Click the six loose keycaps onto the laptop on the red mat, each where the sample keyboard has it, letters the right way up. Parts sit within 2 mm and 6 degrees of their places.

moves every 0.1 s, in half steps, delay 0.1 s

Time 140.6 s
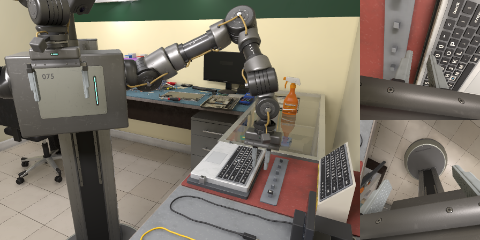C520 R420542418500600500404500473110e355462407 L566612442500600501411499545027e550497484

L509520385
L506530415
L505534446
L502524477
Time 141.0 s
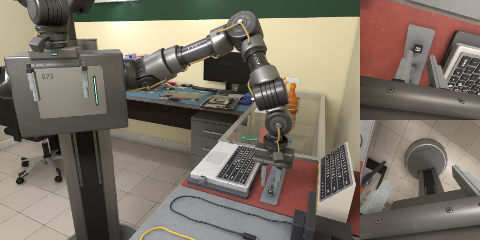C520 R420542417500600500404500473110e355462407 L567617425500600501411499546027e549502468

L501512493
hold
hold
hold
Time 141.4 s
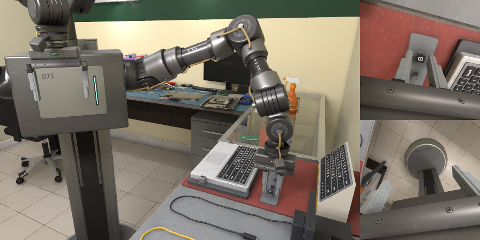C520 R420542418500600500404500473110e355462407 L567619423500600500411500546027e549505465

hold
hold
L500500500500500500473
hold
hold
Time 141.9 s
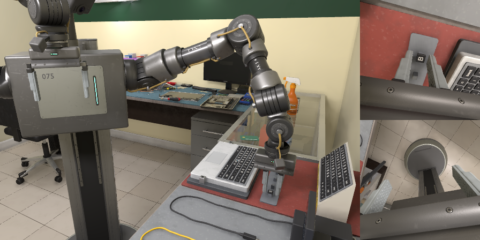C520 R420542418500600500404500473110e355462407 L567619423500600500411500546027e549505465

hold
hold
hold
L494486512
L489464532
